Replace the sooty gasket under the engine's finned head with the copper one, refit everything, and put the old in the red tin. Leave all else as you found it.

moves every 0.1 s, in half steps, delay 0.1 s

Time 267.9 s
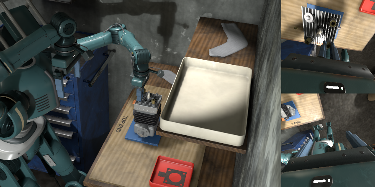C536 R448681503500600499470499405110e390655465 L508756587499600500458500409013e481712655

L500504500499520498509
L500504500499436498500
L500500500500398500500
L500498500498390501500
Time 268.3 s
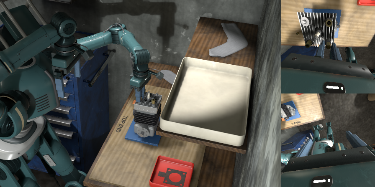C536 R448681503500600499470499405110e390654465 L508757587500600500462500408022e481712656

L500498500498390501500
L501500502500390500500e498490501
L500500500501388502500
L499498498498388501500
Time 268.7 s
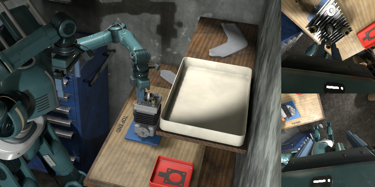C536 R448681503500600499470499405110e390655465 L508757587500600501543500410022e481711656

L500500500498390501500
L501500502498390501500
L500500500501388502500e498488501
L500500500501388502500
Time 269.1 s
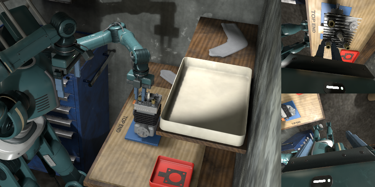C536 R448681503500600499470499405110e390655465 L507757587500600500596500471022e481710656

L500500500500388500500
L500500500500390500500
L500500500498390501500
L500500500498388501500
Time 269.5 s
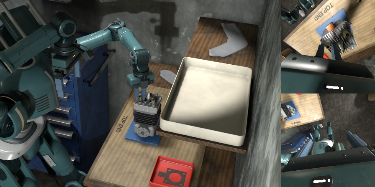C536 R448681503500600499470499405110e390655465 L508757587500600500585500552022e480709656

L500500500500390500500e498488501
L500500500501388502500
L499500498499388502500
L500500500500388500500
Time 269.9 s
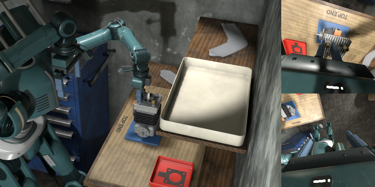C536 R448681503500600499470499405110e390654465 L507757587500600500518500598022e480707656

L500500500500390500500
L500500500500390500500e498490501
L500500500499390502500
L500500500499390502500
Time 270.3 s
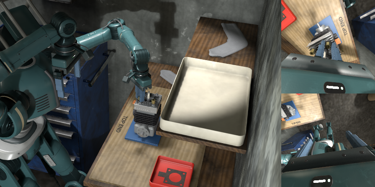C536 R448681503500600499470499405110e390654465 L507757587500600500440500580022e480706656

L500500500500388500500
L500498500500404500478e498488499
L500500500500482500500
L500500500500564500500
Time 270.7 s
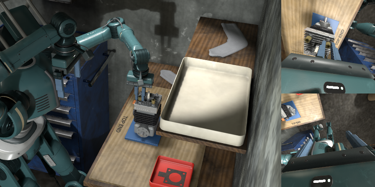C536 R448681503500600499470499405110e390655465 L508757587500600500402500521014e479704656

L500500500500604500500
L500500500502612499500
L500500500501612498500e500500500
L500500500499612498500
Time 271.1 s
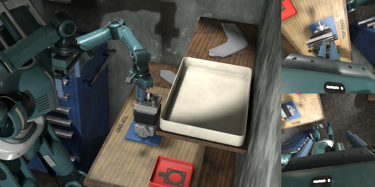C536 R448681503500600499470499405110e390655465 L508757587500600500444500583013e480706656

L498500501499610498500
L498500501499610498500
L498500501499612498500
L498500501499610498500
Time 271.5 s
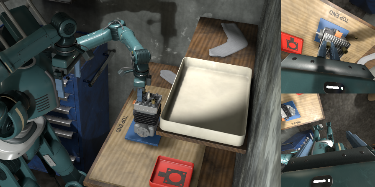C536 R448681503500600499470499405110e390655465 L508757587500600500524500597013e480707656

L498500501499610498500e499500502
L498500501499610498500
L499500502499612498500
L499500502499612498500
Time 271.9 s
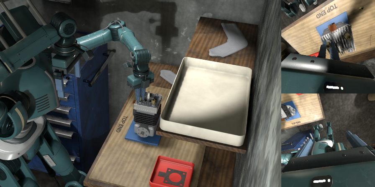C536 R448681503500600499470499405110e390655465 L508757586500600500588500548013e480708656

L499500502499612498500
L501500502499612498500
L501500502499610498500e499500502
L501500502499610498500
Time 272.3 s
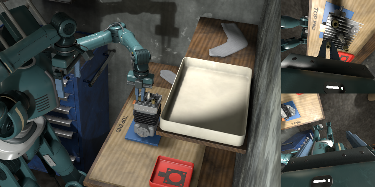C536 R448681503500600499470499405110e390655465 L508757586499600500594501467013e481710656

L501500502499612498500
L501500502499610498500
L501500502499612498500
L501500502499612498500e499500502
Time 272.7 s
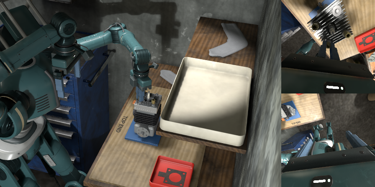C536 R448681503500600499470499405110e390655465 L507757586499600500538501408013e481711656

L501500502499612498500
L501500502499610496500
L501500502499612496500
L500500500499604498500
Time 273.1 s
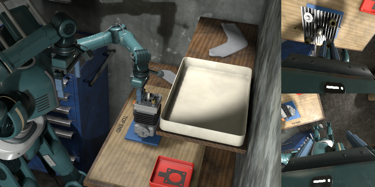C536 R448681503500600499470499405110e390655465 L507757587499600500457500410013e481712655

L500500500499564498500
L500500500499524498500
hold
hold
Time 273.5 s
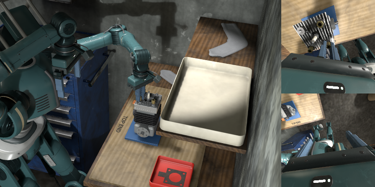C536 R448681503500600499470499405110e390655465 L507757587500600501425500434013e481713655

L500500500500452500510e497494505
L500500500500406500509
L500500500500390500500
L500500500498388501500e497490503
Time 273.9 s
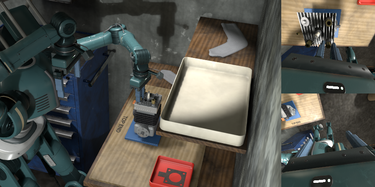C536 R448681503500600499470499405110e390655465 L507757587500600501461500408022e481712655

L500500500498388501500
L500500500500390500500
L500500500500390500500
L500500500500388500500
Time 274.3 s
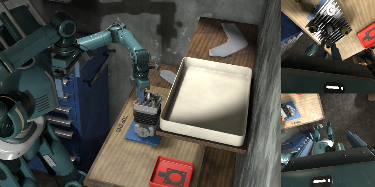C536 R448681503500600499470499405110e390655465 L507757587500600500542500409022e481711656

L500500500498388501500
L500500500498390501500e498490501
L500500500499388502500
L500500500501390502500
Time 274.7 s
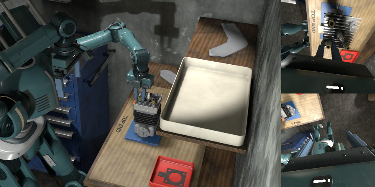C536 R448681503500600499470499405110e390655465 L508757587500600500596500471022e480710656

L500500500500390500500
L500500500500388500500
L500500500498388501500e498490501
L500500500498390501500
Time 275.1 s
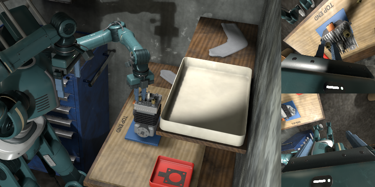C536 R448681503500600499470499405110e390655465 L507757587500600500585500552022e480709656

L500500500500388500500
L500500500501388502500
L500500500499390502500
L500500500498388501500e498488499
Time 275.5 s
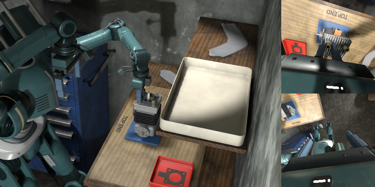C536 R448681503500600499470499405110e390654465 L508757587500600500519500598022e480708656

L500500500500388500500
L500498500500390500500
L500500500501390502500
L500500500499388502500
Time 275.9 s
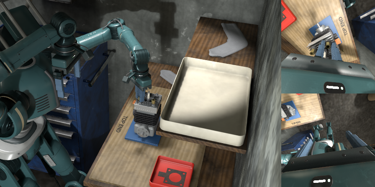C536 R448681503500600499470499405110e390655465 L507757587500600500440500580022e480706656

L500500500498388501500
L500500500500404500478e498490501
L500500500500482500500
L500500500500566500500
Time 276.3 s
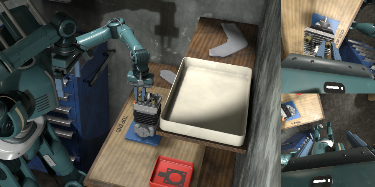C536 R448681503500600499470499405110e390655465 L508757587500600500402500521015e480705656

L500500500502604499500
L500500500502610499500
L500500500499610498500e499502502
L500500500499612498500
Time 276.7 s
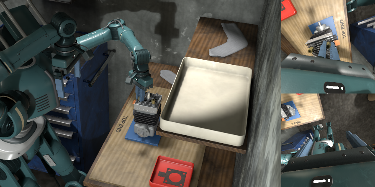C536 R448681503500600499470499405110e390654465 L508757587500600500443500582013e480706656

L500500500499612498500
L500500500499612498500
L500500500499610498500
L500500500499610498500e499500502
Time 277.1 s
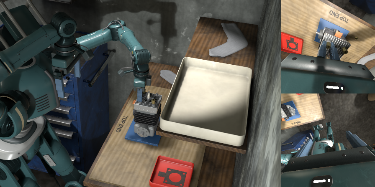C536 R448681503500600499470499405110e390654465 L508757587499600500523500597013e480707656

L500500500499612498500
L500500500499612498500
L501500502499610498500
L501500502499612498500
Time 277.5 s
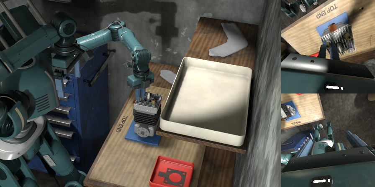C536 R448681503500600499470499405110e390655465 L508757586499600500588501548013e481708656

L501500502499612498500e499502502
L501500502499612498500
L501500502499610498500
L501500502499610498500
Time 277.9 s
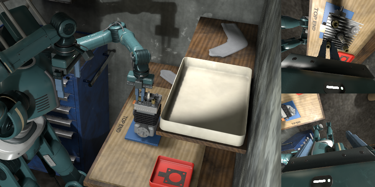C536 R448681503500600499470499405110e390655465 L508757586499600501594501466013e481710656

L501500502499610498500
L501500502499612498500e499500502
L501500502499612498500
L501500502498610499500
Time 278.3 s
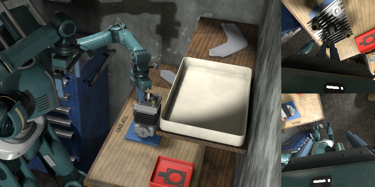C536 R448681503500600499470499405110e390654465 L507757587499600501538501407013e481711655

L501500502499610498500
L501500502499610498500
L501500502499612498500e497500505
L500500500499596498510
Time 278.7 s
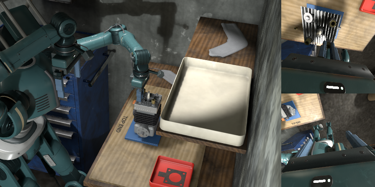C536 R448681503500600499470499405110e390654465 L507757587499600501457500410013e481712655

L500500500499518498509
L500500500498434499500
L500500500498396501500
L500500500499390502500e498490501
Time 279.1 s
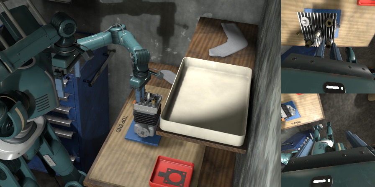C536 R448681503500600499470499405110e390655465 L508757587500600500462500408022e481712656

L500502500501388502500
L500500500500388500500
L500500500500390500500
L500500500498390501500
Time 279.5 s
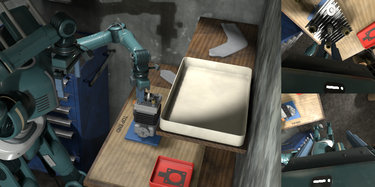C536 R448681503500600499470499405110e390655465 L507757587500600500543500410022e481711656

L500500500498390501500
L500500500500388500500e498488501
L500500500501388502500
L500498500499388502500
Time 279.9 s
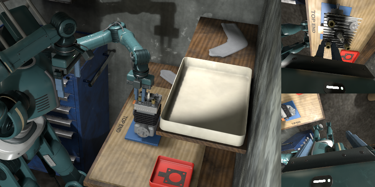C536 R448681503500600499470499405110e390655465 L508757587500600500596500471022e480710656

L500500500498390501500
L500500500500390500500
L500500500500388500500
L500500500500388500500e499490498
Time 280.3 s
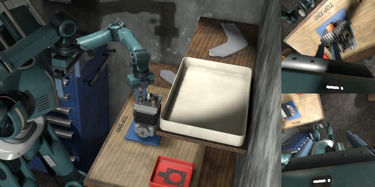C536 R448681503500600499470499405110e390655465 L508757587500600500586500552022e480709656

L500500500499388502500
L499500498499390502500
L500500500500388500500
L500500500500388500500e498492501
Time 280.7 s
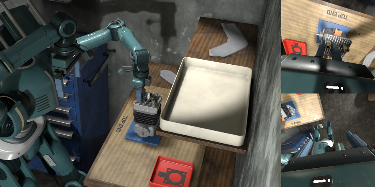C536 R448681503500600499470499405110e390654465 L507757587500600500519500598022e480708656

L500500500501388502500
L500500500501388502500
L500500500500390500500e498490501
L500500500498390501500
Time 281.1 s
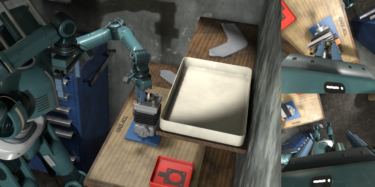C536 R448681503500600499470499405110e390655465 L508757587500600500439500579022e480707656

L500500500498390501500
L500500500501396502500
L500500500500434500500
hold
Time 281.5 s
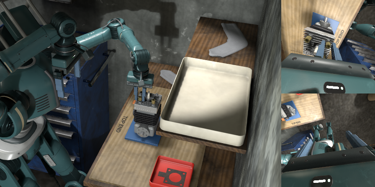C536 R448681503500600499470499405110e390655465 L508757587500600500401500514022e480705656

L500500500500498500500
hold
L500500500500508500478
L500500500500546500500
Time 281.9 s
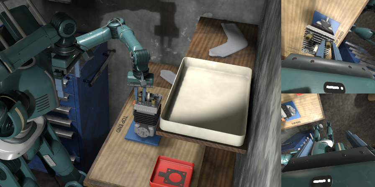C536 R448681503500600499470499405110e390655465 L508757587500600500401500511021e480705656

L500500500500588500500e500500500
L500500500502608499500
L500500500501610498500
L500500500499612498500
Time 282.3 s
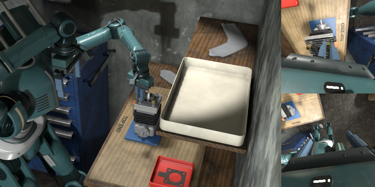C536 R448681503500600499470499405110e390654465 L508757587500600500427500569013e480705656

L500500500499612498500
L500500500499612498500e499502502
L500500500499610498500
L500500500499612498500
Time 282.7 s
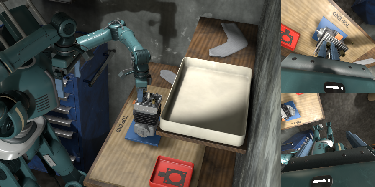C536 R448681503500600499470499405110e390655465 L508757587499600500502500600013e480707656

L500500500499612498500
L500500500499610498500
L500500500499610498500e499498502
L500500500499612498500
